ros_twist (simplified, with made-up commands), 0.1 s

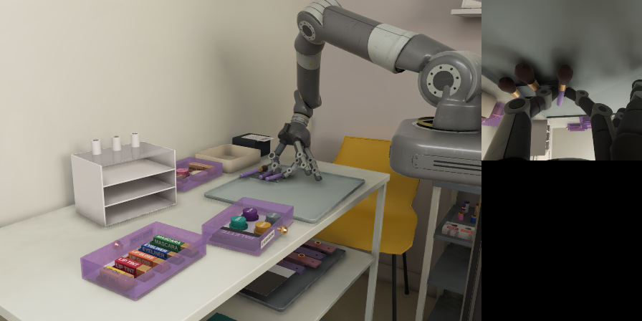R 536 -289 29, 13 52 -85, -94 32 5, 9, tips 0 -18 176, 30 124 158, 0 15 178, -30 120 161. Base. Camera 91 1086 460, 38 -88 -26, -92 -40 1

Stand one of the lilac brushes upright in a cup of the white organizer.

twist: {linear: {x: 0.002, y: -0.002, z: 0.013}, angular: {x: 0.00, y: 0.00, z: 0.00}}
gripper: {position: 0.000}
thumb: {thumb_x: 0.000, thumb_y: -0.010, thumb_z: 0.006}
index: {index_x: 0.000, index_y: -0.010, index_z: 0.008}
middle: {middle_x: 0.000, middle_y: 0.023, middle_z: 0.014}
ring: {ring_x: 0.000, ring_y: -0.048, ring_z: 0.027}
cmd_vel: {linear: {x: 0.000, y: 0.000}, angular: {z: 0.00}}
